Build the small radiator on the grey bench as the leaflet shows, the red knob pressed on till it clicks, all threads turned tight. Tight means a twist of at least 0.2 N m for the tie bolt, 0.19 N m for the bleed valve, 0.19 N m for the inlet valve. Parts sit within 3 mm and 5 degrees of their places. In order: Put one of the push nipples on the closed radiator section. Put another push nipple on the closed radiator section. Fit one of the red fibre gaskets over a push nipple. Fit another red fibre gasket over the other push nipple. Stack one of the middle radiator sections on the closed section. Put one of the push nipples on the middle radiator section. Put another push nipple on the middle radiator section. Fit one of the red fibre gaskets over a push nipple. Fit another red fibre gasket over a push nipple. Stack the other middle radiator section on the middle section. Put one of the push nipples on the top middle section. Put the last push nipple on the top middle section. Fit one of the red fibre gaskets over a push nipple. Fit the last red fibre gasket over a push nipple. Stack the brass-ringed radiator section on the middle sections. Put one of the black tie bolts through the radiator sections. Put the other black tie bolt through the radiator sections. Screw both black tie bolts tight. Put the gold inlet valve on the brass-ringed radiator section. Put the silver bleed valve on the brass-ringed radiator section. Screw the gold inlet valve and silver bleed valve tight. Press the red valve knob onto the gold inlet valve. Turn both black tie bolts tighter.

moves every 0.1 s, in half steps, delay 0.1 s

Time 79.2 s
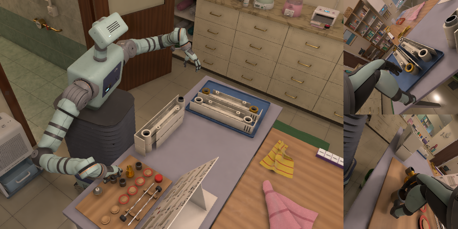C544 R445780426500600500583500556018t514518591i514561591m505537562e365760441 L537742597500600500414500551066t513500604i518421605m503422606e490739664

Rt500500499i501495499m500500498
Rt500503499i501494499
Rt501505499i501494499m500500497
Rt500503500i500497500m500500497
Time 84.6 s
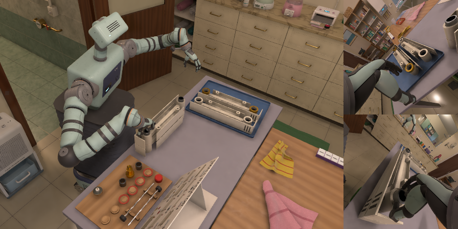C544 R479754476501600500577500564025t513514590i513566591m505537562e404737424 L537742597500600500414500551066t513500604i518421605m503422606e490739664

R498478499
R498468499
R496462494500502500500t500497500i500503500
R488470462500506500500t500496500e476482496
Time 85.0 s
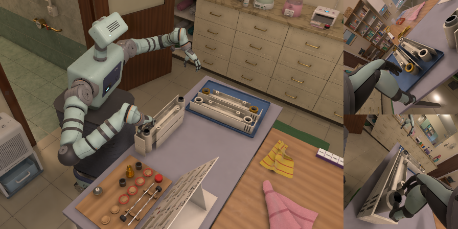C544 R479749476501600500577500564025t513514590i513566591m505537562e405733424 L537742597500600500414500551066t513500604i518421605m503422606e490739664

R480484427500512500500e446492495
R473508409500516500500e428504499
R471528402500520500500e428518506
R470536400500520500500e435528510
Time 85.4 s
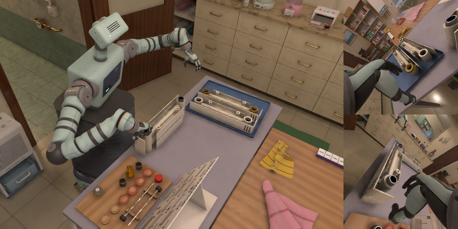C544 R475748460501600500583499556030t513510591i513568591m505537562e394731423 L537742597500600500414500551066t513500604i518421605m503422606e490739664

R472540401499516502500e449536511
R474540401497516501500e461536514
R474540401497518501500e467534514
R471540402497516501500e474530514
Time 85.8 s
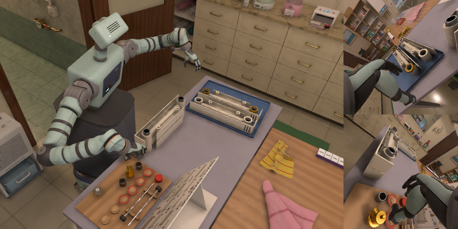C544 R469757438501600501590499545030t513510591i513568591m505537562e382739426 L537742597500600500414500551066t513500604i518421605m503422606e490739664

R471540402497516501500e483530513
R472540401497520501500
R473542403497520501500
R476546413498516499500
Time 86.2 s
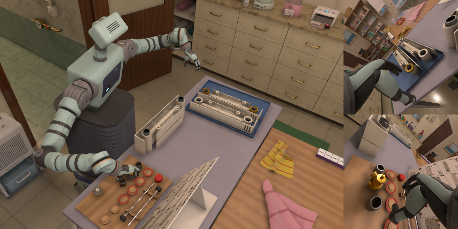C544 R463767416500600501595499532030t513510591i513568591m505537562e377745429 L537742597500600500414500551066t513500604i518421605m503422606e490739664

R480546427498512499500
R488528457
R494510487497502501500
hold
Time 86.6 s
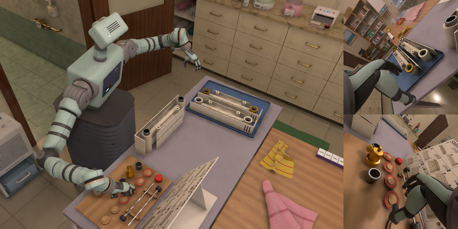C544 R460775403501600500597499526030t513510591i513568591m505537562e378749430 L537742597500600500414500551066t513500604i518421605m503422606e490739664

hold
R497508501
R497520501
R497524501
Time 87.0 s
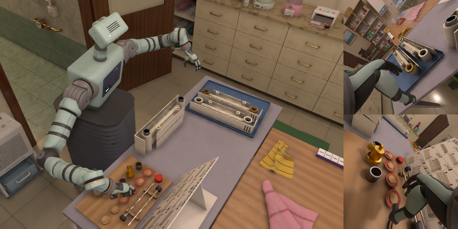C544 R460777403500600500597500525030t513510591i513568591m505537562e377750431 L537742597500600500414500551066t513500604i518421605m503422606e490739664

R497520503
R497514503
R499508502
R499502502
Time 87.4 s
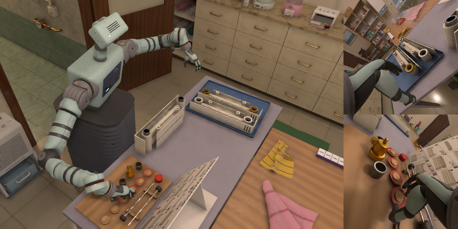C544 R459781403500600500597500525030t513510591i513568591m505537562e377753432 L537742597500600500414500551066t513500604i518421605m503422606e490739664

hold
Rt500502500i500497500
Rt500505500i500495500
hold
Rt500505500i500495500
Rt500502499i500497499
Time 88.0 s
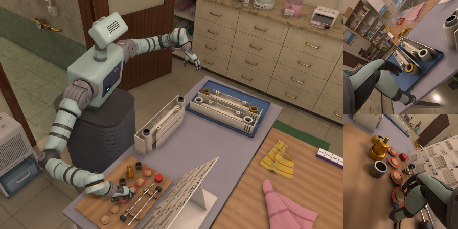C544 R459782403500600500597500525026t513512591i513566591m505537562e377753432 L537742597500600500414500551066t513500604i518421605m503422606e490739664

Rt500504499i501495499m500500497
Rt501505499i501495498
Rt501506499i501494498
Rt500507499i501493498m500500497
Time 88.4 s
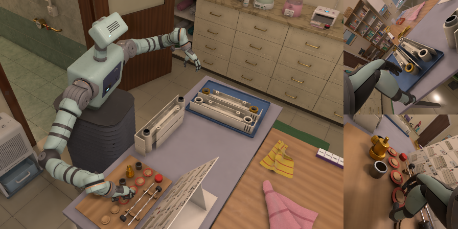C544 R459782403500600500597500525025t513513591i513565591m505537560e377753432 L537742597500600500414500551066t513500604i518421605m503422606e490739664

Rt500508499i501492498
Ri501491498m500500497
hold
R498496499m500500497
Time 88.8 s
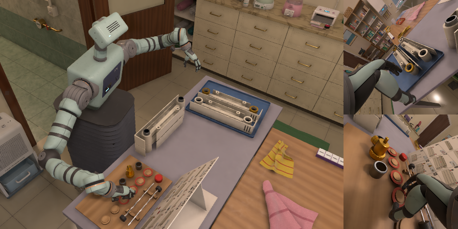C544 R459782403500600500597500525025t514513591i513565591m505537557e377753432 L537742597500600500414500551066t513500604i518421605m503422606e490739664

R498492499
R499488502
R499482502m500500498
R497474501e504494495
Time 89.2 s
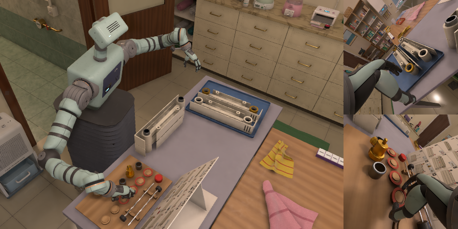C544 R460780403500600500597500525025t513513591i513565592m505537555e377752432 L537742597500600500414500551066t513500604i518421605m503422606e490739664

R498462506
R508438520
R516416538
R522416557
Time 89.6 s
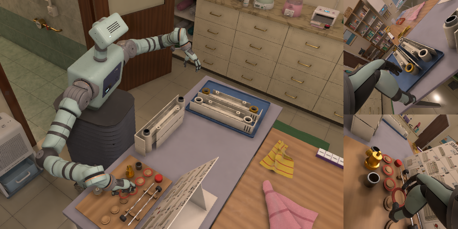C544 R461769406500600500597500525025t513513591i513565592m505537553e377748430 L537742597500600500414500551066t513500604i518421605m503422606e490739664

R528428570
R535448581502498501500e519470488
R538464588503496499500
R539476591
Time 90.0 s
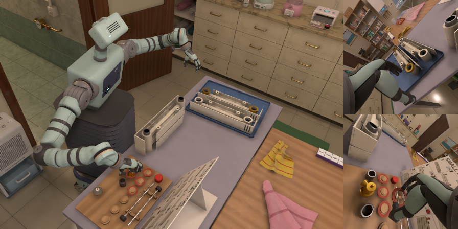C544 R468756422500600499597501526025t513513591i513565592m505537553e379738427 L537742597500600500414500551066t513500604i518421605m503422606e490739664

R540482595
R541486598501498498500e544482490
R542488596e552488491
R542488596503498499500e562490493
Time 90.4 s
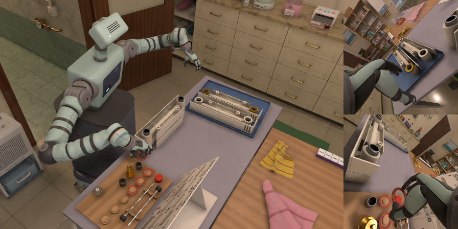C544 R478753442500600499596500527025t513513591i513565592m505537553e386732424 L537742597500600500414500551066t513500604i518421605m503422606e490739664

R542488596e576498496
R542488596501498498500e585506501
R542488596e593510506
R542486596503498499500e601510515
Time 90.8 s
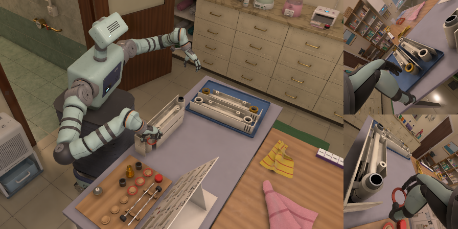C544 R487751463500600499596501528025t513513591i513565592m505537553e402731423 L537742597500600500414500551066t513500604i518421605m503422606e490739664

R543488599503496499500
R543486599
R542488596
R542488596501498498500
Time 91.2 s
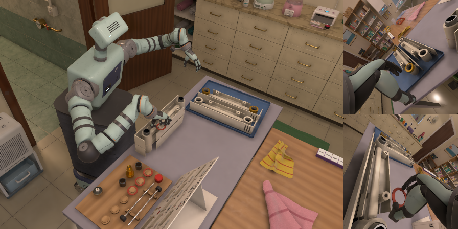C544 R497749484500600500596500529025t513513591i513565592m505537553e424731427 L537742597500600500414500551066t513500604i518421605m503422606e490739664

R541488598e598502552
R541486598501498498500e593502559
R542488596e587496565
R540488595501498498500e579492569
